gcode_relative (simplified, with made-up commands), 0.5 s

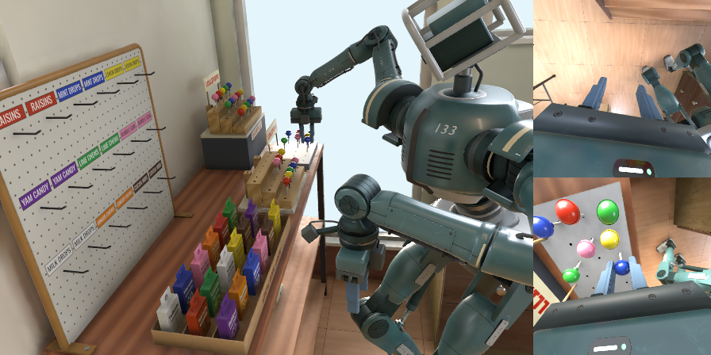R 119 -648 78, -1 0 -100, -83 56 1, 24. L 436 217 124, 0 0 -100, -72 -69 0, 53. Base. Camera 775 756 686, -29 -85 -44, -93 36 -9

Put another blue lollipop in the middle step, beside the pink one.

T1 G91 G1 X13.2 Y18.8 Z39.3 A0.0 B0.0 C0.0 S20.5
